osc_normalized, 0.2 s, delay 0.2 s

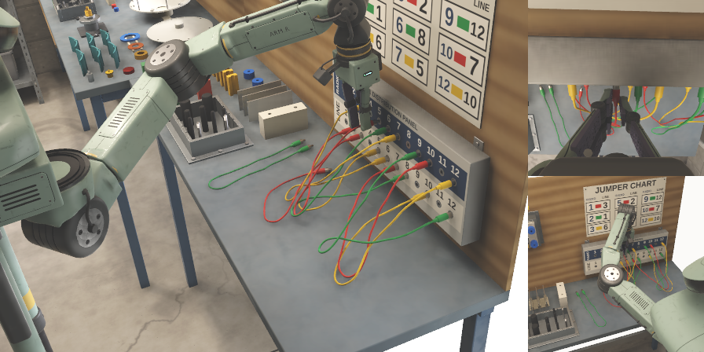R 817 -40 193, 11 -1 -99, -8 -100 0, 11. Base. Camera 177 -955 829, 34 75 -56, 88 -46 -9

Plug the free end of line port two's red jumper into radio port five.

[0.039, -0.002, -0.010, -0.003, -0.027, -0.005, 1.00, -0.002, 0.000, 0.000]
